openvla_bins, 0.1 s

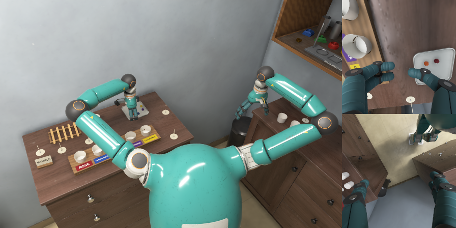R 394 0 1313, -4 72 69, -99 8 -13, 126, tips 0 -75 146, 12 74 147, -12 74 147. L -207 13 1458, -1 72 69, -30 -66 69, 25, tips 0 26 130, 12 -16 131, -12 -16 131. Base. Camera 1099, 4 -72 -69

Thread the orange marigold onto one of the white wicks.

128 128 128 128 128 128 255 128 128 128 128 128 128 128 128 128 128 126 132 129 135 136 35 128 128 128 128 128 128 128 128 128 128 128 128
